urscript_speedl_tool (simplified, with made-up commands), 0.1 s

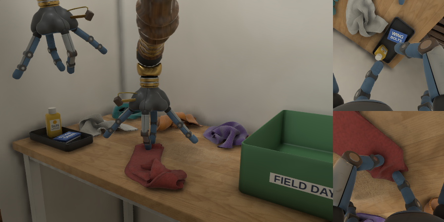R -54 320 850, 0 100 -5, 16 5 99, 31, tips 0 -26 179, 146 0 157, 0 25 178, -144 0 160. L -318 80 883, 10 98 18, 70 5 -72, 41, tips 0 30 179, 146 0 158, 0 -30 179, -144 0 160. Base. Camera 339, 0 25 97, 100 0 0

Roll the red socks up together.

right: speedl(in_tool([0.001, 0.002, 0.003, 0.00, 0.00, 0.00]), a=5)
right: rq_move(217)
right: set_thumb([0.000, 0.035, -0.003])
right: set_index([0.000, 0.000, 0.000])
right: set_middle([-0.001, -0.015, 0.006])
right: set_ring([0.013, 0.000, 0.012])
left: speedl(in_tool([0.000, 0.000, 0.000, 0.00, 0.00, 0.00]), a=5)
left: rq_move(202)
left: set_thumb([0.000, 0.000, 0.000])
left: set_index([0.000, 0.000, 0.000])
left: set_middle([0.000, 0.000, 0.000])
left: set_ring([0.000, 0.000, 0.000])
set_base([0.000, 0.000, 0.00])
